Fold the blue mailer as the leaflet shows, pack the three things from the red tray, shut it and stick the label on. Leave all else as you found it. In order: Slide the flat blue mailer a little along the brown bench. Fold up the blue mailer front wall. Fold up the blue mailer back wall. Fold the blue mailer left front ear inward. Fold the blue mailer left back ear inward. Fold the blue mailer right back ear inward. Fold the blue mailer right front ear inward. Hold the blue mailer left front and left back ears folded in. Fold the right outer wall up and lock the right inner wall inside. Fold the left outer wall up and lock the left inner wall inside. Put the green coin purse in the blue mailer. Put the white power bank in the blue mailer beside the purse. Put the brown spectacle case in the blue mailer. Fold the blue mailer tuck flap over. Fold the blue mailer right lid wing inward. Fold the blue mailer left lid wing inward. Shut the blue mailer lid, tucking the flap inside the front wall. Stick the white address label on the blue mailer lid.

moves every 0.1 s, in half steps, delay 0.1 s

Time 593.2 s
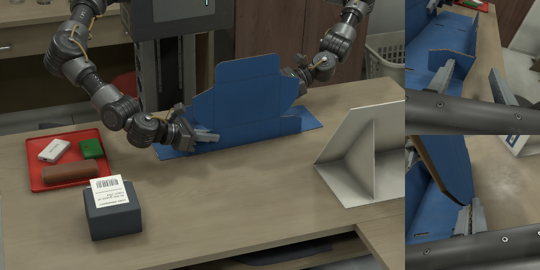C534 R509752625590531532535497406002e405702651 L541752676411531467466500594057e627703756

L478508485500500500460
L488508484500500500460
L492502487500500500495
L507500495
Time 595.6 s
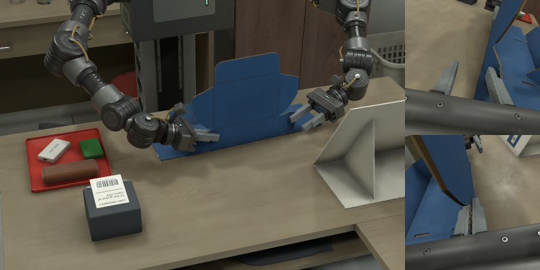C534 R509752625589531533535497407002e405702651 L564753642418531453450501587046e618706739

L440500504500524500500
L443500494500520500500
L452500488500514500488
L465500483
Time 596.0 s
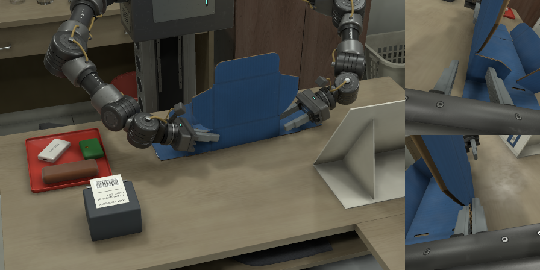C534 R509752625589531532535497406002e405702651 L553753643411531465464500593046e614705733

L479500479500502500460
L488500484500500500460
L492500489
hold
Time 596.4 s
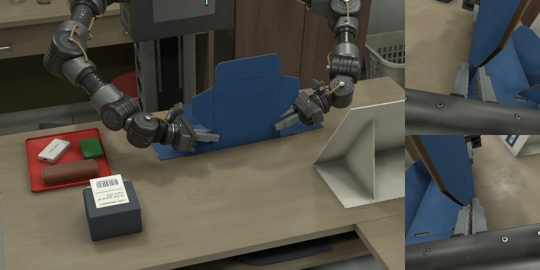C534 R509752625590531532534497406002e405702651 L549753640411531467466500594007e609706728

hold
hold
R504500501498500500510
hold
hold
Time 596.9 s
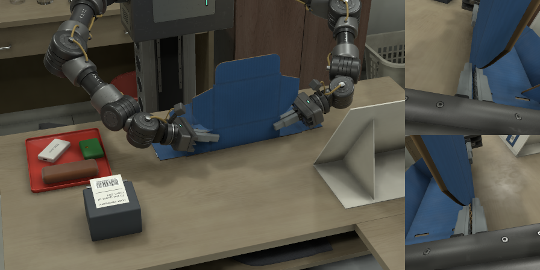C534 R509752624589531532535498406002e405702651 L549753640411531468466501594005e609706728

hold
R502500502
L495500497
R485500494500500498509
